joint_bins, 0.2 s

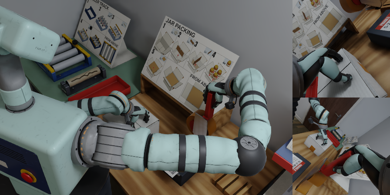R joints 41 87 -41 91 150 -73 -42, 451 -374 332, 7 12 -99, 41 90 14, 17, tips 15 23 105, 19 51 106, 4 53 105. L joints 36 1 -52 86 31 -89 68, 421 -108 127, 2 0 -100, -91 42 -2, 52, tips 13 -8 104, 17 -72 105, 4 -73 105. Torso joints 396. Base. Camera -361 -507 1084, 67 31 -68, 43 -90 0

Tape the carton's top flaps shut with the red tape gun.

135 125 126 150 110 143 151 6 128 128 128 128 128 128 128 128 128 128 128 128 128 128 128 128 170 128 128 128 128 128 128 128 128 128 128 128 128 128
